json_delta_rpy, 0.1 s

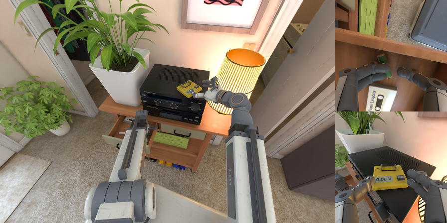R 616 80 426, 60 73 -34, 79 -59 13, 69, tips 0 -44 145, 12 43 146, -12 42 146. L 466 359 5, 0 1 -100, -96 -27 0, 17, tips 0 20 129, 12 -10 123, -12 -19 131. Camera 33 28 883, 61 23 -75, 36 -93 0

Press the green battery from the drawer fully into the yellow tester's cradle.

{"left": {"grip": 0.21, "index": {"index_x": 0.0, "index_y": -2.4, "index_z": 1.9}}}
